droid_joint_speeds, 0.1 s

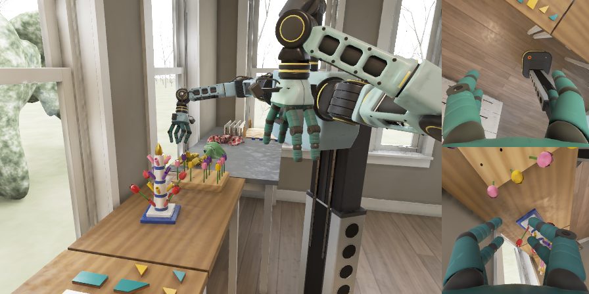R joints 103 98 -112 81 -67 77 38, 380 -548 254, 18 34 -92, -54 82 20, 40, tips 19 -28 131, 19 28 131, -19 29 131, -19 -28 131. L joints 107 91 -73 132 -66 114 -44, 297 331 449, 0 0 -100, 0 -100 0, 112, tips 19 66 131, 19 -66 131, -19 -66 131, -19 66 131. Torso joints 812. Base. Camera 607 854 604, -29 -92 -26, -96 30 1

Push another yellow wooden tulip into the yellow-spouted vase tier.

[-0.16, 0.23, 0.11, -0.24, -0.29, -0.18, 0.21, 0.64, 0.000, 0.000, 0.000, 0.000, 0.000, 0.000, 0.000, 0.000, 0.000, 0.000, 0.000, 0.000, 0.00, 0.00, 0.00, 0.00, 0.00, 0.00, 0.00, 0.00, 0.000, 0.000, 0.000, 0.000, 0.000, 0.000, 0.000, 0.000, 0.000, 0.000, 0.000, 0.000, 0.000, 0.000, 0.000, 0.00]
